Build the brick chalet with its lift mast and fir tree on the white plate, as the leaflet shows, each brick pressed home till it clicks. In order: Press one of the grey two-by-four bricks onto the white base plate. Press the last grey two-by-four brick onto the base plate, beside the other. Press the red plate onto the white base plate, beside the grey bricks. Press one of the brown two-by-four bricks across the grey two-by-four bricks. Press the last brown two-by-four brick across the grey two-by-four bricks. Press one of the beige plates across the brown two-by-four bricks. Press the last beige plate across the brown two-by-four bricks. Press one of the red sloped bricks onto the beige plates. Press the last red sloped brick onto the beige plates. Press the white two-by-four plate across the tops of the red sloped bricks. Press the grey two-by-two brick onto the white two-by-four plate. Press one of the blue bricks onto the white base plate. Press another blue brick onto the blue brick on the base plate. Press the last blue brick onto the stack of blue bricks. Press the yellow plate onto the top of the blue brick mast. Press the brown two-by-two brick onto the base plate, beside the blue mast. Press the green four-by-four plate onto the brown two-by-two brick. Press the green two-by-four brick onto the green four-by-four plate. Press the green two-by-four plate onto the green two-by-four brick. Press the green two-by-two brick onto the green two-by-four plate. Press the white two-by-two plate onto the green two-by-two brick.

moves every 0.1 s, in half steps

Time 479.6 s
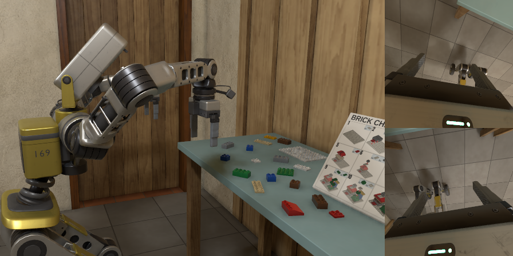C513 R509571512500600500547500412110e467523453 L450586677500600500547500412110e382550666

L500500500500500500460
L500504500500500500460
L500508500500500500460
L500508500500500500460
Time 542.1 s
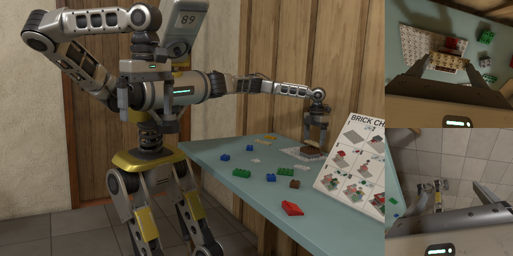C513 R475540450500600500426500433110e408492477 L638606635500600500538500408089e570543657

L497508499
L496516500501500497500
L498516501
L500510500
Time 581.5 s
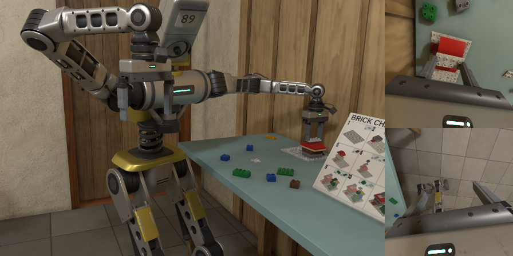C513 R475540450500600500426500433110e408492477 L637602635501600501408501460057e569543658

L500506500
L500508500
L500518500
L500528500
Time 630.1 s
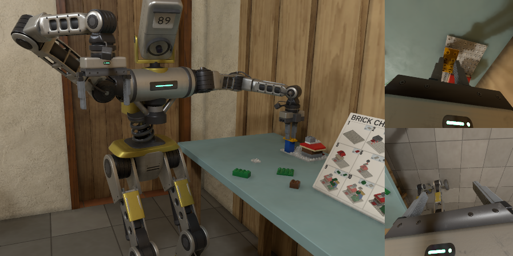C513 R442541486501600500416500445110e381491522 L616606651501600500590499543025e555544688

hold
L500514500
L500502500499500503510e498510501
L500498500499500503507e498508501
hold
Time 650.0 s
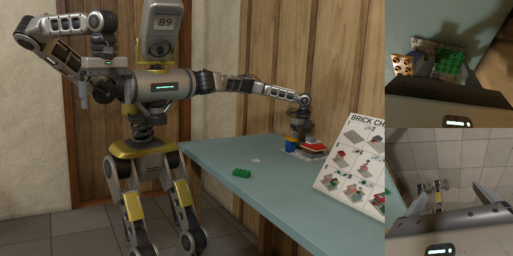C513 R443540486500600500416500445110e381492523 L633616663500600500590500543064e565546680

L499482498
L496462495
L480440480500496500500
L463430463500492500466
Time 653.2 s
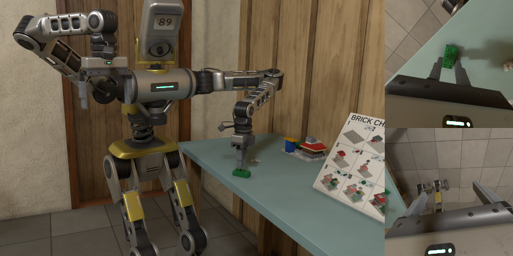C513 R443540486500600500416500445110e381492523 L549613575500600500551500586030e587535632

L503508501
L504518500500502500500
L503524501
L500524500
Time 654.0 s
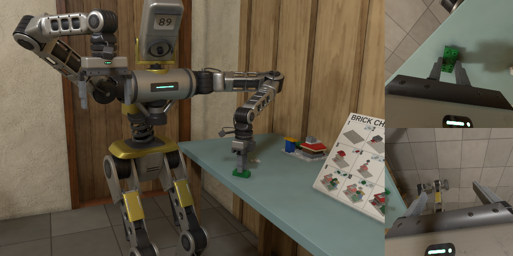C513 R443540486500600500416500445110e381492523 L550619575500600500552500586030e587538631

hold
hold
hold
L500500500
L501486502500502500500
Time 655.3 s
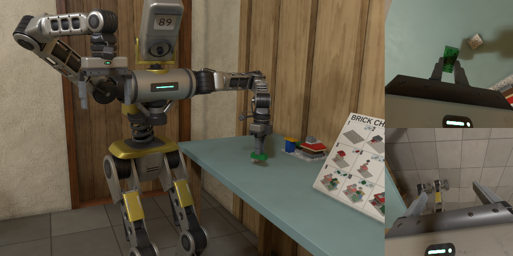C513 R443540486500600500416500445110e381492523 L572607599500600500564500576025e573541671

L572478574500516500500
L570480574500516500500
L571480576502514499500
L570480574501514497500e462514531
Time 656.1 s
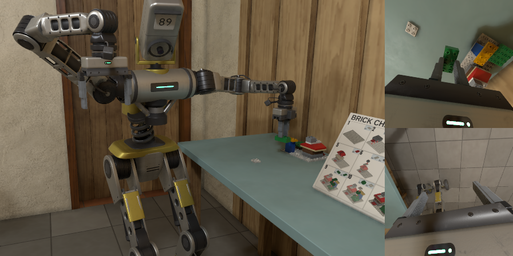C513 R443540486500600500416500445110e381492523 L604598633499600499580501560025e556548687

L573488575502516499500e502498499
L573494575501516497500e507496495
L573498575501514497500e514494491
L572506574501514497500e520492486
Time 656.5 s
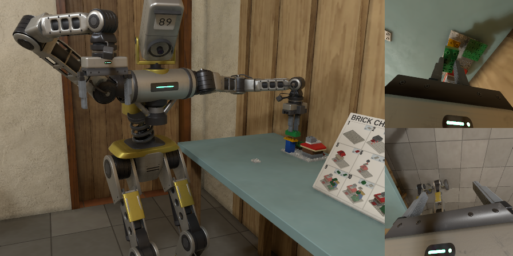C513 R443540486500600500416500445110e381492523 L620596650499600499586501551025e558548686

L568516569502514499500e523488483
L557528556502512499500e525492480
L542536538501510497500
L522534520
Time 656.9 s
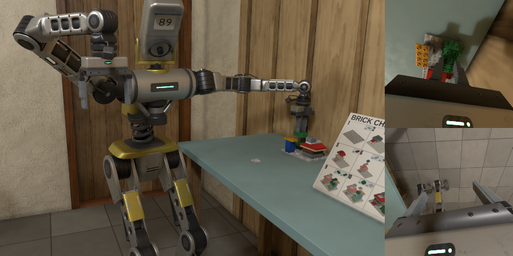C513 R443540486500600500416500445110e381492523 L632602663500600500590501544025e563546682

L507526506
L502518499
L502510499
L500504500
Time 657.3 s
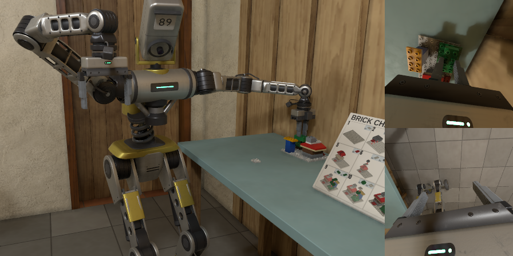C513 R443540486500600500416500445110e381492523 L633606663500600500590500543025e563546682

hold
hold
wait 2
L501510497
L501518497
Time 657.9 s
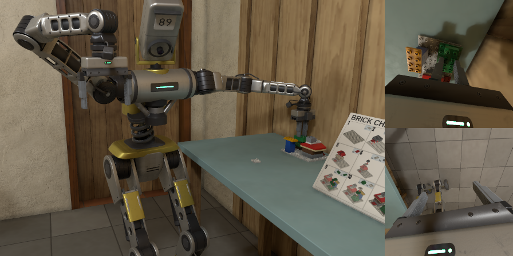C513 R443540486500600500416500445110e381492523 L633607663500600500590500543025e563546682

L502516499
L500510500
L499506498
L499508498
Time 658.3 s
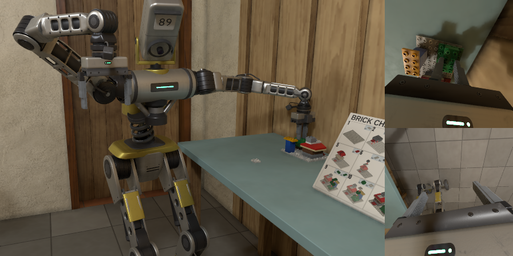C513 R443540486500600500416500445110e381492523 L633609663500600500590500543025e564546681

L500518500
L500528500
L500532500499500503500
L500530500
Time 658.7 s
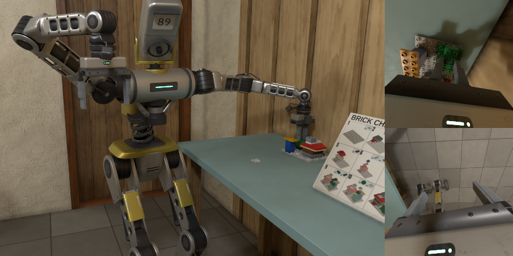C513 R442541486501600500416500445110e381492523 L633611663500600500590500543025e564545681

L500532500
hold
hold
L500516500
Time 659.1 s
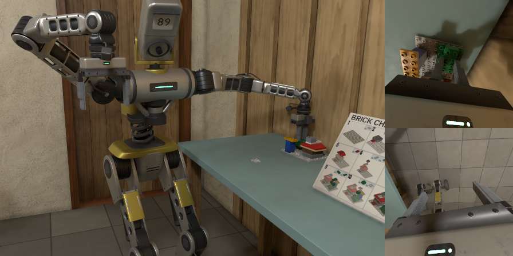C513 R442541486500600500416500445110e381492523 L633611663500600500590500543025e565545680

L500504500501500502510
L500500500500500500507
L500496500e496508501
L499478498498498501500
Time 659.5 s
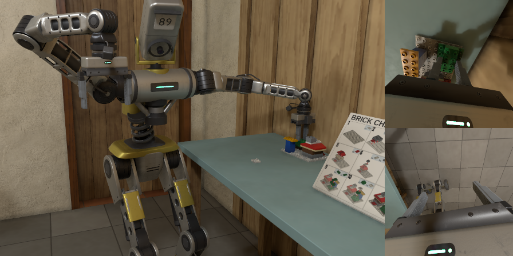C513 R443540486500600500416500445110e381492523 L633610663500600500590500543032e564546681

L500464489498494501500
L504448464500482500500
L504440437500468500530
L506448419501460502500
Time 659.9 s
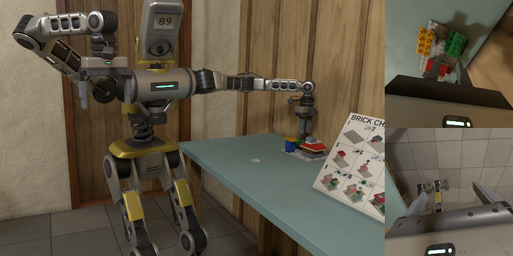C513 R443540486500600500416500445110e381492523 L634598653500600500581500559051e566544679

L507462410501454502500
L509478403500450500500
L507490399500448500500
L507498399500448500500
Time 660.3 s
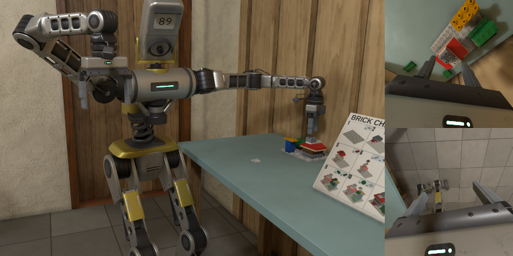C513 R443540486500600500416500445110e381492522 L636594631500600500554500584062e573540671

L507504399500448500500
L508514401500448500500
L509526403500450500500
L507540410500452500500
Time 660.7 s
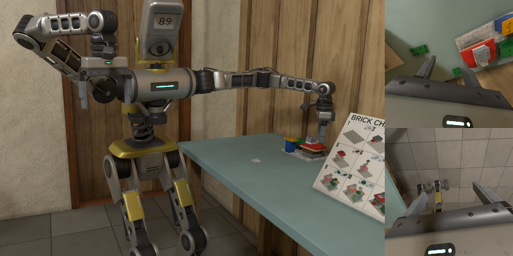C513 R443540486500600500416500445110e381492523 L637598609499600500518500598062e581536657

L507552414500456500500
L508556418499458498500
L507556421499458498500
L504550430500464500500e513508427
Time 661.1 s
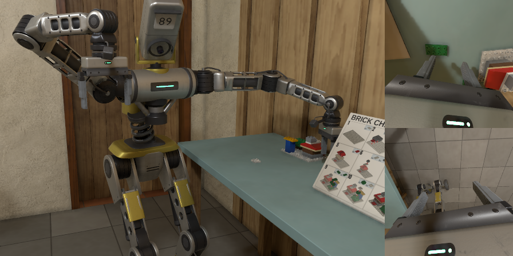C513 R443540486500600500416500445110e381492523 L639611591499600500485499599062e586538640

L504540443500472500500
L505524462497480499500
L502516478497488499500
L500506489500494500500
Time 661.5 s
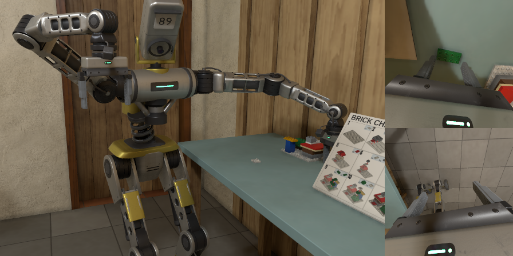C513 R443540486500600500416500445110e381491522 L639616584500600500472500596062e587540629

hold
L500500500
hold
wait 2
L498508501
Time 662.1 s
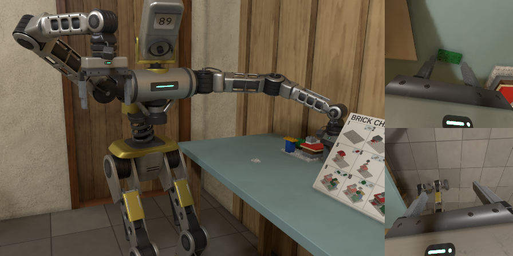C513 R443540486500600500416500445110e381491522 L639616584499600500472500596062e587540629

L498518501499500498500
L498524501
L498524501
L498518501
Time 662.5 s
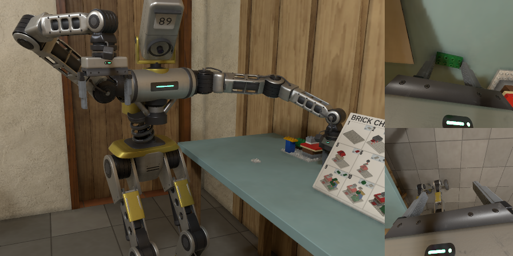C513 R443540486500600500416500445110e381491522 L639621584500600500472500596062e587542628

L500512500500500500460
L500506500500500500460
L500502500500500500460
L500502500500500500490
L500500500500500500490
L501484502500498500490
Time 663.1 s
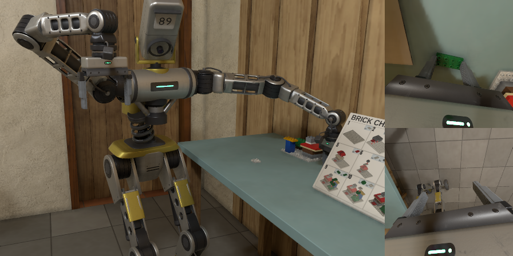C513 R443540486500600500416500445110e381492522 L639622584500600500472500596057e587542628

L500464511500494500500
L497448537500476500500
L495440566500458500500
L494438581500450500500
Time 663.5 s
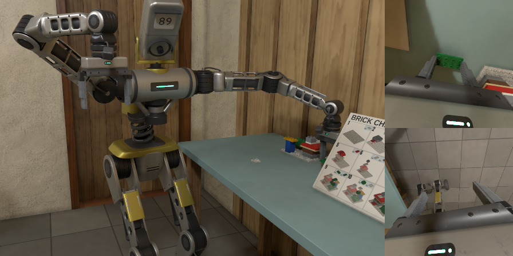C513 R443540486500600500416500445110e381491522 L638611592501600500455500589057e586537639

L493438586500448500500
L493440586501448502500
L493442586501446502500
L493452590500442500500
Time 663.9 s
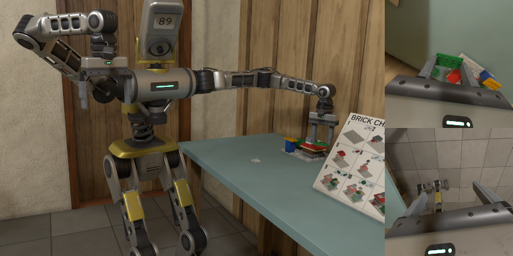C513 R443540486500600500416500445110e381491522 L637598611501600500423500564057e581536657

L493464596500440500500
L493480601501438502500e466524557
L493494601501436502500e464528552
L493504603500436500500e461528551
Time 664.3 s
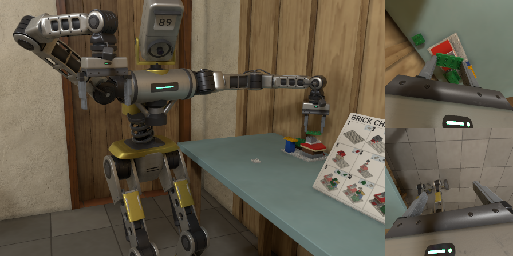C513 R443541486500600500416500445110e381492523 L635593633500600500402500521057e573541671

L493510603500436500500e463528544
L493518601500436500500
L495526596500440500500
L495532579500452500500
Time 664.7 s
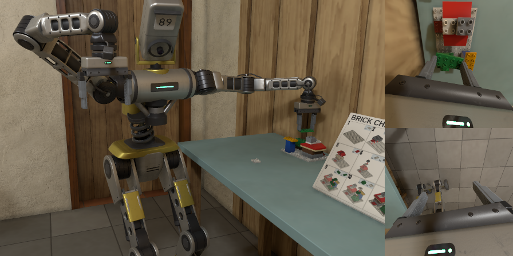C513 R443540486500600500416500445110e381492523 L634596655500600499404500473057e565546679

L496534557500464500500
L498530530503480501500
L500524511
L500516500500500500500
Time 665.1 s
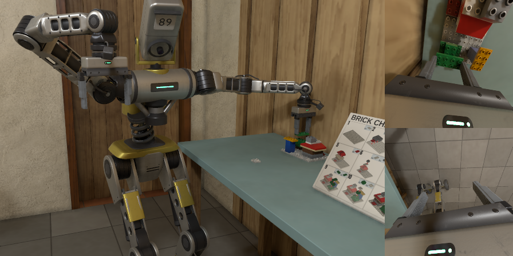C513 R443540486500600500416500445110e381492523 L633603663500600500410500457057e563547681

L500512500
hold
hold
hold
hold
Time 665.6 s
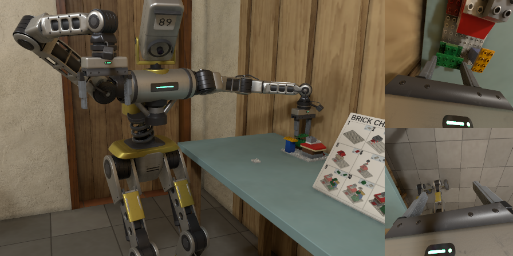C513 R443540486500600500416500445110e381492523 L633605663500600500410500457057e563547681

hold
L499508498
L499516498
L500514500
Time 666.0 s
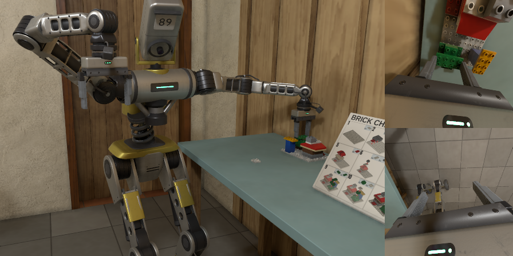C513 R443540486500600500416500445110e381492523 L633607663500600500410500457057e563547681

L500510500
L500508500
L500508500
L500516500
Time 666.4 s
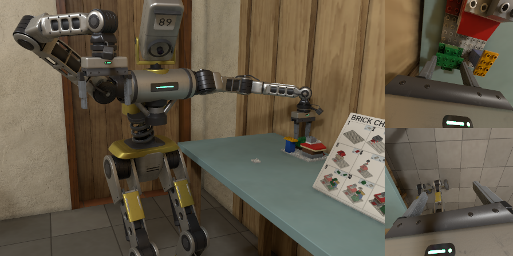C513 R443540486500600500416500445110e381492523 L633608663500600500410500457057e563547681

L500526500e499510498
L500528500
L500528500
L500530500
hold
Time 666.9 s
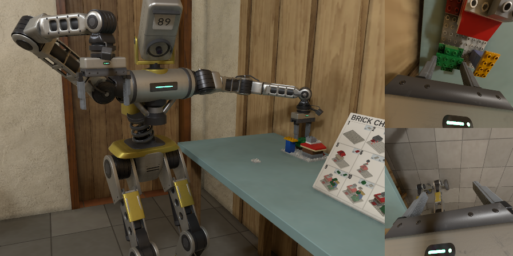C513 R442541486501600500416500445110e381492523 L633609663500600500410501457057e564548681

hold
L500514500
L500502500500500500510
L500498500500500500507
hold
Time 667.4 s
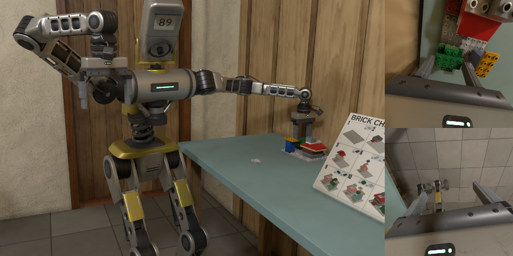C513 R443540486500600500416500445110e381492523 L633609663500600501410500457066e563548681

hold
L500496500
L499482496498506501500
L495466491498514501500
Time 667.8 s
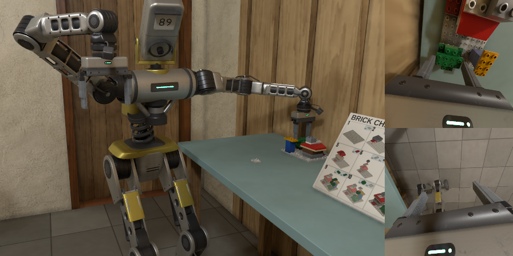C513 R443540486500600500416500445110e381492523 L633607663500600500409500459064e563548681

L485464478497536499500
L476472464497558499466e490508508
L474482458497568499500
L476492458496570500500
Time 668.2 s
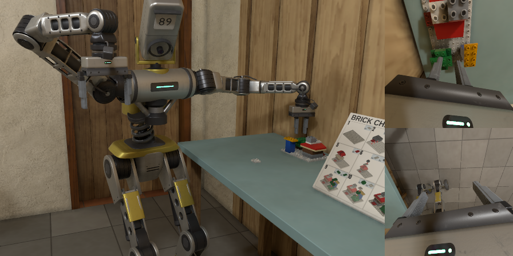C513 R443540486500600500416500445110e381492523 L629601656501600498400501496030e561549683

L473498457496570501500
L473500457496570501500e502502499
L473500457496570501500e500502500
L474500458496568501500e505502496
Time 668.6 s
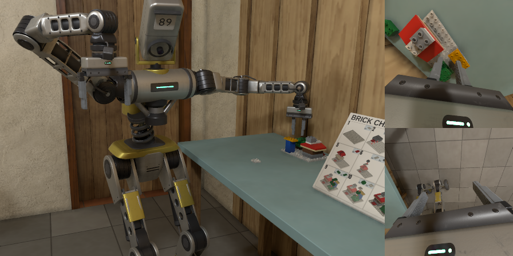C513 R443540486500600500416500445110e381492523 L623601646498600496412500548030e561549684

L476500458497568503500
L475500456497570503500
L477500455497570503500
L480500456498570505500
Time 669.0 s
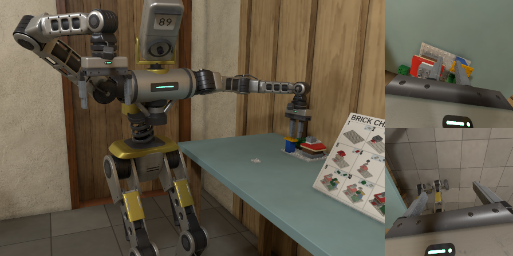C513 R443540486500600500416500445110e381492523 L617600637493600496449500586030e563547682

L481502456500570504500e524492478
L483502455500568504500e525492476
L490498455500568504500e526490473
L498500454500570504500
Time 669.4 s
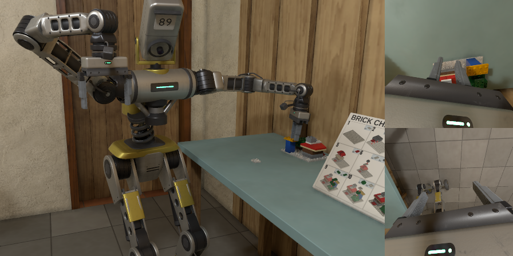C513 R443540486500600500416500445110e381492523 L614601627489599501500499600030e568544677

L507500457500570504500
L517500460501568504500
L531500467501568504500
L540500477501570504500
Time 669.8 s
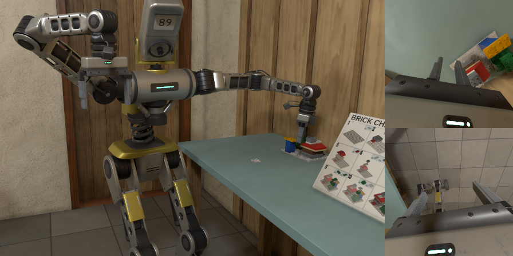C513 R443540486500600500416500445110e381492523 L618601618487599508551500586030e576540667

L546500485501570504500
L548500493503570501500
L551500498503570501500
L552500502503570501500e514488463
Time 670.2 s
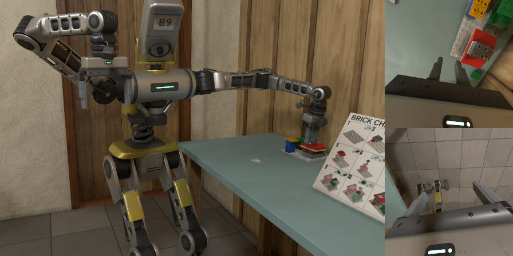C513 R443540486500600500416500445110e381492523 L628601616491598516588500547030e581537657

L553500506504570500500e511486466
L552498508504570499500
L552498508504572499500
L552500508504572500500
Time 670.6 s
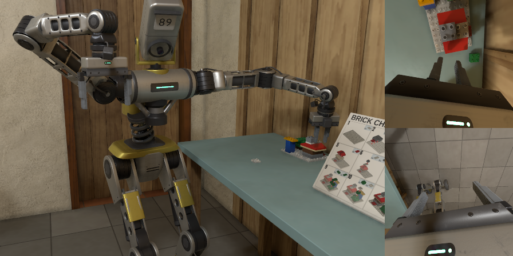C513 R443540486500600500416500445110e381492523 L640600618501598521600500495030e584535651

L552500508504570499500
L553500510504570499500
L551500511506570498500
L552502508503570497500
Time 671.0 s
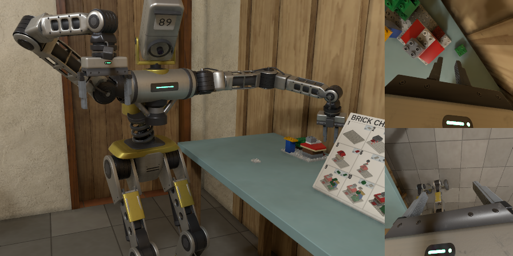C513 R443540486500600500416500445110e381492523 L652600620513597520583500445030e585535647

L552508508503570497500
L550516507503568497500
L541538506501556497500
L530554506501542497500
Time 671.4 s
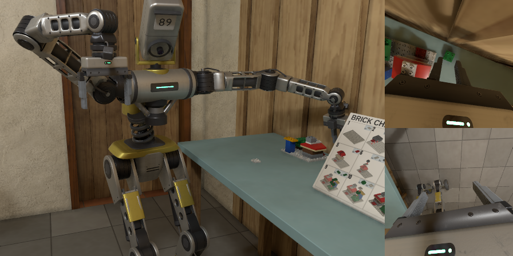C513 R443540486500600500416500445110e381492523 L662605621523596513548500412030e585538644

L520544503501528497500
L511526500501516497500
L504512500499508498500
hold
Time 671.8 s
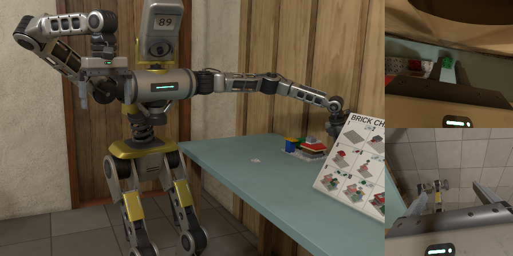C513 R443540486500600500416500445110e381492523 L665612622526596509534500406030e586540642

hold
hold
hold
L500510500
L497520499501498502500
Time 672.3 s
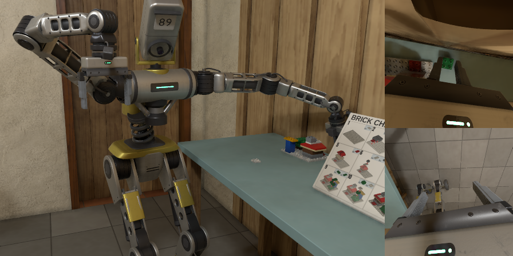C513 R443540486500600500416500445110e381492523 L665613622527596509534500406030e586541642

L497524499
L500524500
L501520502
L500512500
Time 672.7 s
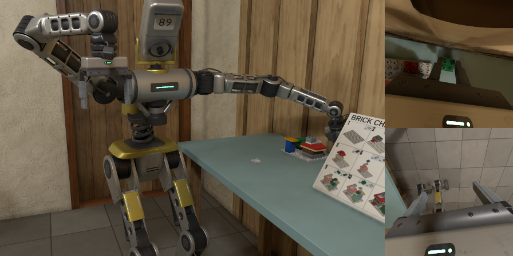C513 R443540486500600500416500445110e381492523 L665618622526596510535500406030e586543640

hold
hold
L500504500501500502470
hold
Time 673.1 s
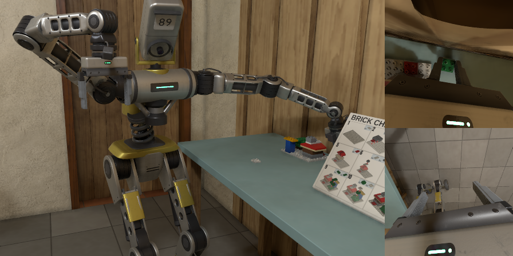C513 R443540486500600500416500445110e381492523 L665618622525596510535500406024e586543639

L500504500500500500500
hold
L500500500
L498486501
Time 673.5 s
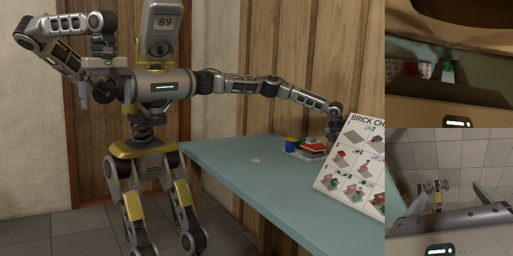C513 R443540486500600500416500445110e381492523 L665618622526596510535500406024e586543640

L496466506e499474520
L485444523e491468550
L472430540500498500500
L466426551500496500500
